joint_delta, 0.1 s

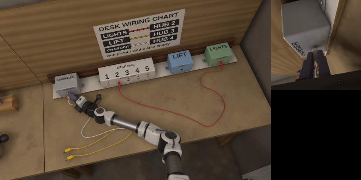R joints -153 -53 96 75 163 15 163, 957 269 50, 82 55 -16, -13 -8 -99, 11. Torso joints 645. Base. Camera 300 71 1180, 44 -11 -89, -36 -93 -6

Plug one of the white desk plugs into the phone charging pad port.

R487498512478498497501490 B500500500
